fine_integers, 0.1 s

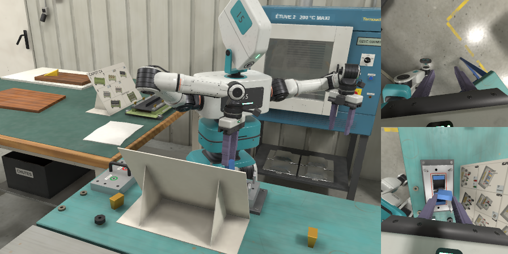R 371 -172 1061, 8 -8 -99, 60 -79 11, 47. L 310 400 1085, 0 0 -100, 97 24 0, 64. Base. Camera 1340 -697 1622, -87 33 -37, 35 94 1
37118,-17186,106114,28840,9701,721,4727,30985,40023,108545,-19397,-24679,21,6389,0,0,0

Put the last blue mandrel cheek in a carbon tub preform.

37015,-15344,102670,28129,11712,731,3626,30993,40012,108515,-19401,-24682,34,6389,3,-12,-4
